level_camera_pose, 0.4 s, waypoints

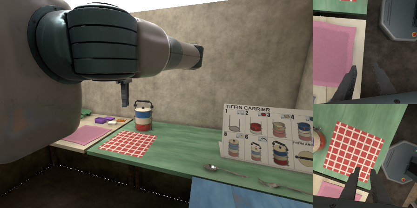R -168 174 768, 0 100 1, -10 1 -99, 28. L -548 311 773, 0 100 0, -10 0 -100, 42. Base. Camera 437, 0 22 98, 100 -2 0
R458544442500600501490501401028 L363578443500600500490500400042 B500500500

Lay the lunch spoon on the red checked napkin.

R493557427500600500484500401028
